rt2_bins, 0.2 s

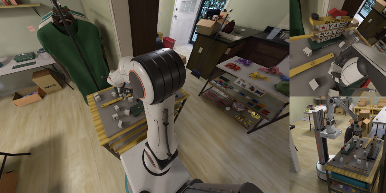R 587 -21 175, 4 21 -98, 54 -82 -16, 21, tips 22 46 176, 33 89 178, 10 88 177, -15 61 79, -31 60 72. Base. Head -31 49. Camera 8 116 804, 56 -34 -75, -52 -85 0

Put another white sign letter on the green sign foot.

0 123 110 133 130 128 156 243 128 128 128 128 128 128 128 128 128 128 128 128 128 128 128 128 128 128 128 128
